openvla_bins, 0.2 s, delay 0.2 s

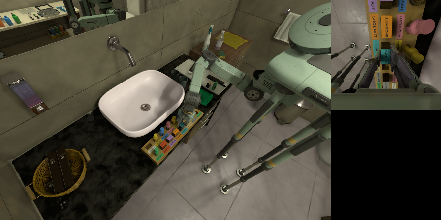R 106 94 951, -11 61 79, -75 -57 34, 20. Base. Camera 864, 7 -62 -78

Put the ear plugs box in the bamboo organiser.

128 129 129 128 128 128 35 128 128 128
